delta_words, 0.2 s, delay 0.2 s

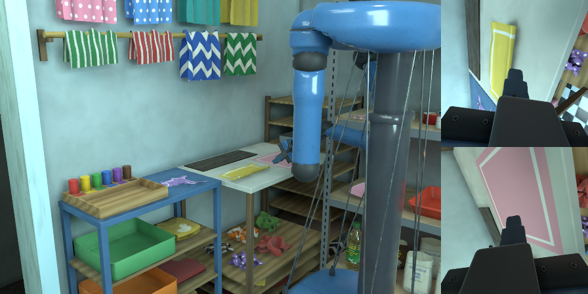R 380 522 1995, -41 63 67, 35 78 -52, 0. L 247 523 1824, -51 63 58, 43 78 -46, 0. Base. Camera 1323, 0 24 97, 100 1 0

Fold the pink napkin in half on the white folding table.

R right 1 down 1 away 2 tipaway 0 L right 1 away 2 tipaway 0 B508430463
